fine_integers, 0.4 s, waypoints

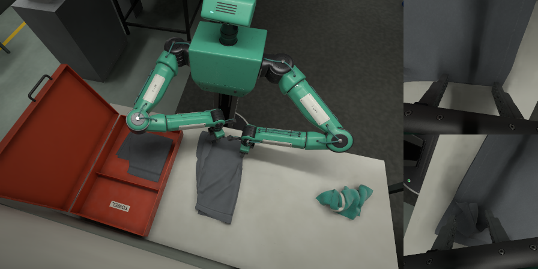R 314 16 864, 0 0 -100, 79 61 0, 48. L 336 186 816, 0 0 -100, -100 2 0, 75. Base. Camera 834 111 1944, -43 -15 -89, -25 97 -4
31376,1637,86377,-13830,-28186,1,4844,33597,18617,81620,21924,-22448,27,7460,0,0,0

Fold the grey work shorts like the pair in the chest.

31850,2043,82848,-13829,-28175,25,4444,33598,18619,81461,21920,-22444,-17,7461,0,0,0
